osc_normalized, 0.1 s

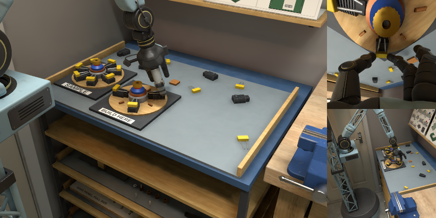R 613 -216 76, 15 -23 -96, 83 55 -1, 29, tips 0 -27 175, 30 94 176, 0 25 178, -30 94 176. Camera -413 -760 718, 75 39 -54, 46 -89 0

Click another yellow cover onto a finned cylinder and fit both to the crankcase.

[0.004, 0.000, 0.007, 0.000, 0.000, 0.000, 0.58, 0.000, -0.007, 0.001, 0.000, 0.006, -0.003, 0.000, 0.006, 0.001, 0.000, 0.006, -0.003]
